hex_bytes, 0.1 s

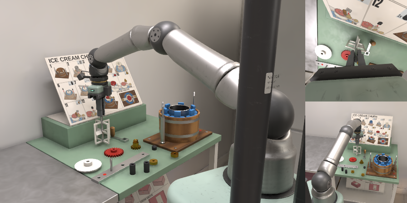R -212 372 1158, 0 100 0, 32 0 95, 9. Base. Camera 512, 0 27 96, 100 1 0

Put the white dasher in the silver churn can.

7AB83270D800800800FFF800800800
